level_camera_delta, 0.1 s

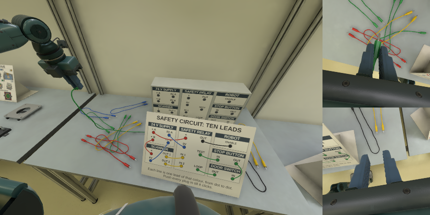R 462 225 151, 7 90 42, 99 0 -15, 24. L -351 235 440, 2 97 25, 100 0 -9, 11. Base. Head 9 39. Camera 590, 0 62 78, 100 0 0

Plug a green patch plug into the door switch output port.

R500500500 L470473491498486500489
